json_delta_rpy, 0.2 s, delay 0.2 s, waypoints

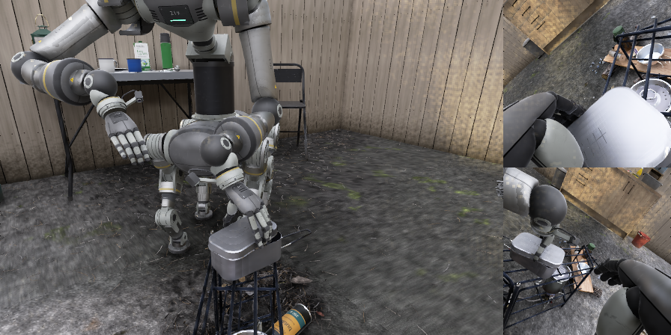R 596 1 579, -6 19 -98, 70 71 9, 81, tips 13 -25 94, 18 104 95, 3 104 96, -10 104 93, -24 100 76. L 642 271 427, 0 0 -100, -49 -87 0, 81, tips 13 20 99, 18 -91 104, 4 -87 105, -10 -90 102, -24 -86 87. Camera 1201 412 790, -92 -20 -33, -22 98 0

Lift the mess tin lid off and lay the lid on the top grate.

{"right": {"position": {"x": 0.1, "y": 0.2, "z": -0.1}, "rotation": {"roll": 0.0, "pitch": 0.0, "yaw": 0.5}, "thumb": {"thumb_x": -0.1, "thumb_y": 0.0, "thumb_z": 0.0}, "index": {"index_x": 0.1, "index_y": 0.0, "index_z": 0.0}, "middle": {"middle_x": -0.1, "middle_y": 0.0, "middle_z": 0.1}, "ring": {"ring_x": 0.1, "ring_y": 0.5, "ring_z": -0.8}, "little": {"little_x": -0.3, "little_y": 0.7, "little_z": -1.2}}, "left": {"position": {"x": -0.1, "y": -0.2, "z": -0.6}, "rotation": {"roll": -0.5, "pitch": -0.5, "yaw": -0.1}, "grip": 0.97, "thumb": {"thumb_x": 0.0, "thumb_y": -29.8, "thumb_z": 6.4}, "index": {"index_x": 0.0, "index_y": 14.5, "index_z": 4.2}, "middle": {"middle_x": 0.0, "middle_y": 6.8, "middle_z": 0.6}, "ring": {"ring_x": 0.0, "ring_y": 5.5, "ring_z": 0.9}, "little": {"little_x": 0.0, "little_y": 1.9, "little_z": 1.0}}}
